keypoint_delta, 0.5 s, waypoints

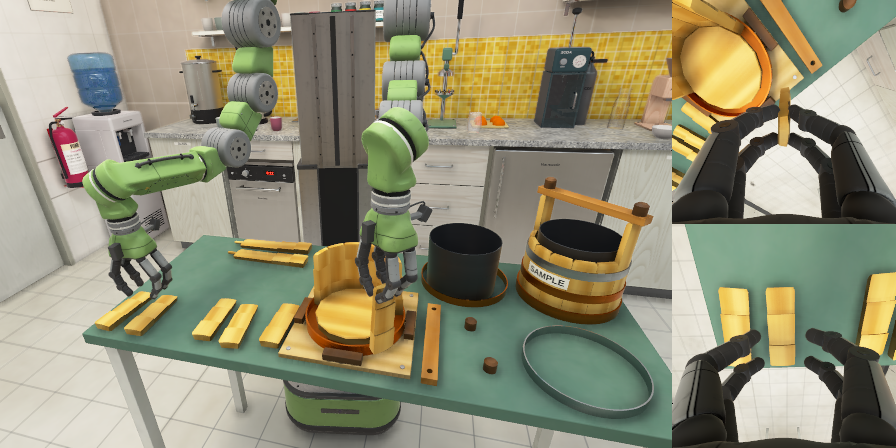R -453 486 721, 2 100 1, 97 -2 -23, 49, tips 18 -33 146, 18 32 146, -18 32 147, -18 -32 147. L 69 380 536, -4 100 -1, 55 1 -84, 7, tips 19 11 147, 18 -12 146, -18 -12 146, -18 11 147. Base. Camera 1370, -2 43 90, 100 4 0

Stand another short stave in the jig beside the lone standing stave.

R500534501500499497492501499t500501500i500499500m500500500r500500500 L521514574511500514509500494t500491496i500513495m500513495r500486494 B500500500
